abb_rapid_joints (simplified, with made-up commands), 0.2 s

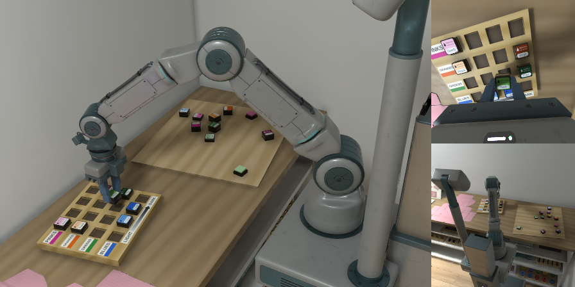R joints -22 39 3 87 -3 55 22, 587 232 76, 1 0 -100, 6 -100 0, 32. Torso joints 505. Base. Camera -219 945 877, 46 -70 -54, -85 -52 -5
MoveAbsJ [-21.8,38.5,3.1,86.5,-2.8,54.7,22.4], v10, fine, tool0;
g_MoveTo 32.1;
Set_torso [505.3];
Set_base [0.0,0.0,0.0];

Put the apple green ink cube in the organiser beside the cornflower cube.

MoveAbsJ [-24.1,40.1,5.1,85.1,-4.4,54.6,19.3], v200, fine, tool0;
g_MoveTo 20.1;
